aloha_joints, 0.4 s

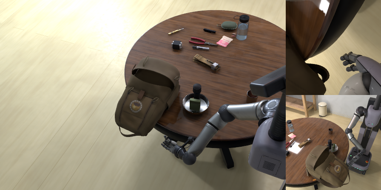R joints 52 16 81 77 -14 85 99, 574 -56 782, 94 -22 27, 19 -31 -93, 81, tips 12 -30 90, 18 110 90, 3 109 93, -12 104 93. Torso joints 758. Camera 96 790 2268, 37 -55 -75, -89 -45 -11
[0.913, 0.288, 1.421, 1.342, -0.243, 1.486, 1.725, 1.00, 0.012, -0.030, 0.090, 0.018, 0.110, 0.090, 0.003, 0.109, 0.093, -0.012, 0.104, 0.093, 0.758]

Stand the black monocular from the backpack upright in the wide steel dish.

[0.955, 0.333, 1.437, 1.365, -0.164, 1.411, 1.639, 1.00, 0.013, -0.031, 0.089, 0.018, 0.110, 0.090, 0.003, 0.111, 0.091, -0.011, 0.111, 0.088, 0.758]
